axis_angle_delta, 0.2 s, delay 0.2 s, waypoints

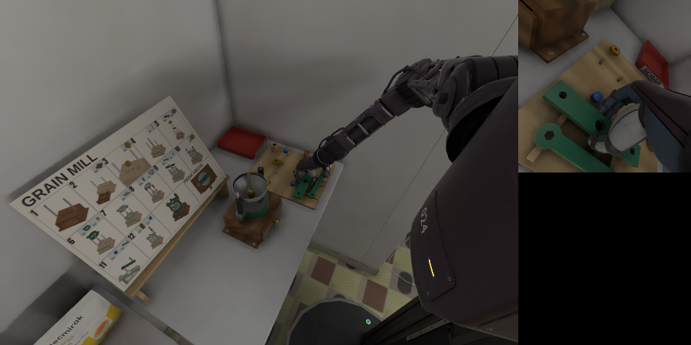R 299 -430 28, -10 2 -100, 97 -21 -10, 30, tips 13 18 104, 20 60 105, 5 60 105, -8 33 56, -18 33 50. Base. Camera 262 182 742, 22 -63 -74, -96 -29 -4

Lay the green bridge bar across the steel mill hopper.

position: 0.1 0.0 0.1; rotation: 0.46 0.58 0.68 0.3; gripper: 1.3; thumb: 0.0 0.6 -0.1; index: 0.0 -0.4 0.0; middle: 0.0 -0.3 0.0; ring: 0.0 0.0 -0.1; little: 0.0 0.0 -0.1
base: -0.1 0.0 0.0
